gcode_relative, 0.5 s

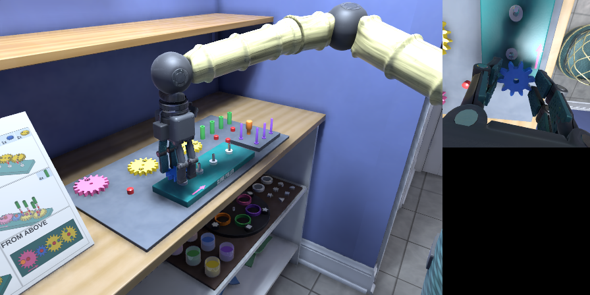R 724 22 93, 0 0 -100, -100 10 0, 55. Base. Camera 215 474 491, 57 -69 -45, -77 -64 0

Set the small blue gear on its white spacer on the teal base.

G91 G1 X16.1 Y-79.6 Z-4.1 A0.1 B0.0 C-7.2 S45.0
